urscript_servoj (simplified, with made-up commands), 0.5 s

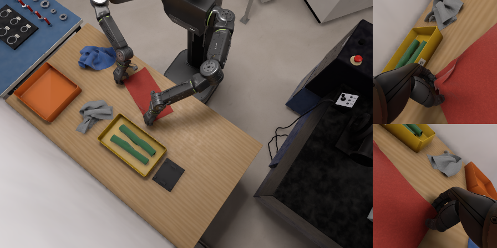R joints 105 37 -124 106 -118 61 -84, 539 -157 839, -13 4 -99, 96 -26 -14, 27, tips 13 20 104, 17 59 105, 3 59 105, -10 59 102, -23 61 92. L joints 97 24 -118 69 97 -46 20, 641 120 843, -19 9 -98, -89 41 21, 27, tips 13 -20 104, 17 -59 106, 3 -59 105, -11 -59 102, -23 -61 92. Torso joints 650. Base. Camera 877 506 2095, -24 -16 -96, -55 84 0
right: servoj([1.8285, 0.6416, -2.1688, 1.8569, -2.0614, 1.0677, -1.4674])
right: rq_move(170)
right: set_thumb([0.013, 0.020, 0.104])
right: set_index([0.017, 0.059, 0.105])
right: set_middle([0.003, 0.059, 0.105])
right: set_ring([-0.010, 0.059, 0.102])
right: set_little([-0.023, 0.061, 0.092])
left: servoj([1.6922, 0.4195, -2.0554, 1.1967, 1.6851, -0.7943, 0.3512])
left: rq_move(170)
left: set_thumb([0.013, -0.020, 0.104])
left: set_index([0.017, -0.059, 0.106])
left: set_middle([0.003, -0.059, 0.105])
left: set_ring([-0.011, -0.059, 0.102])
left: set_little([-0.023, -0.061, 0.092])
set_torso([0.650])
set_base([0.000, 0.000, 0.0000])

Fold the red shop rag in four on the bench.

right: servoj([1.8459, 0.6527, -2.1627, 1.8471, -2.0348, 1.0680, -1.5021])
right: set_index([0.017, 0.059, 0.106])
right: set_little([-0.023, 0.061, 0.091])
left: servoj([1.7441, 0.5062, -2.1441, 1.3994, 1.3927, -0.5394, 0.6611])
left: set_thumb([0.013, -0.019, 0.104])
set_torso([0.649])
set_base([0.000, 0.000, 0.0001])
